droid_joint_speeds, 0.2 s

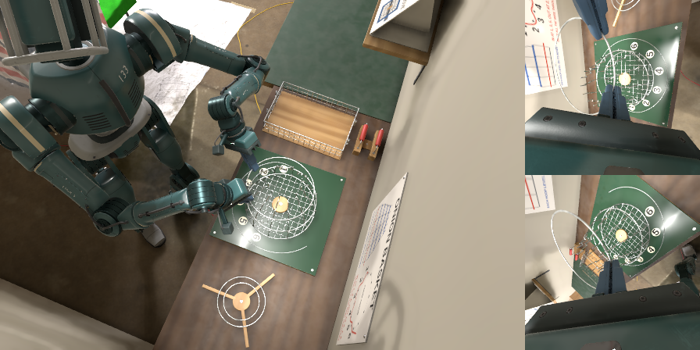R joints 62 -2 -37 76 53 -93 -105, 551 86 280, 18 55 -82, -34 -74 -57, 2. L joints 57 39 -45 123 45 -103 -29, 493 171 278, 58 -3 -82, -82 -8 -57, 2. Torso joints 467. Base. Camera 830 -196 1297, -27 32 -91, 73 68 3

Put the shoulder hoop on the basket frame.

[-0.11, -0.23, -0.22, -0.15, -0.14, 0.24, 0.00, 1.00, -0.40, 0.49, 0.13, 0.29, -0.02, 0.28, -0.01, 1.00, 0.001, 0.000, 0.000, 0.00]
